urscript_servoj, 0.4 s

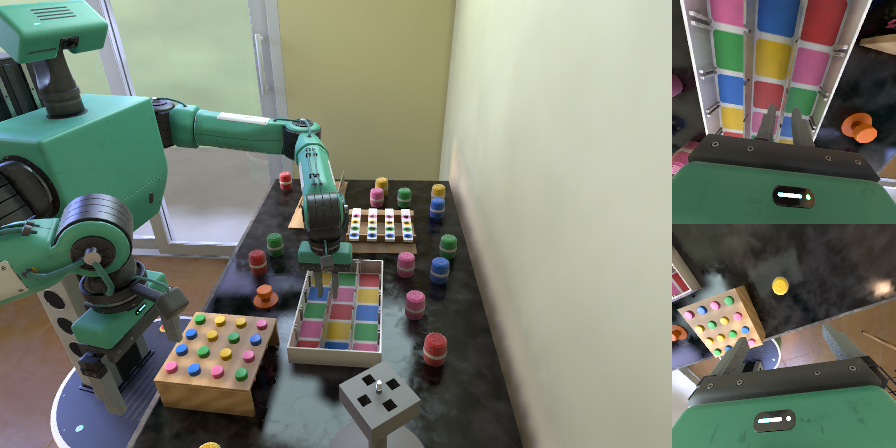R joints 113 72 -101 109 101 -98 38, 509 -415 241, 0 0 -100, 0 -100 0, 110. L joints 83 14 -90 80 83 -87 -13, 629 -10 62, 0 -1 -100, -99 -17 0, 23. Torso joints 479. Base. Camera 873 -715 684, -25 82 -51, 96 28 -4
servoj([1.9798, 1.2492, -1.7572, 1.9102, 1.7578, -1.7169, 0.6626]) # right
rq_move(0) # right
servoj([1.4466, 0.2392, -1.5642, 1.4034, 1.4529, -1.5143, -0.2311]) # left
rq_move(202) # left
set_torso([0.479])
set_base([0.000, 0.000, 0.0000])

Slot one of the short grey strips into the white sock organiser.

servoj([1.9822, 1.2476, -1.7557, 1.9085, 1.7602, -1.7206, 0.6629]) # right
servoj([1.5030, 0.3946, -1.5396, 1.5649, 1.5084, -1.5648, -0.2322]) # left
set_torso([0.477])
set_base([0.000, 0.000, -0.0001])
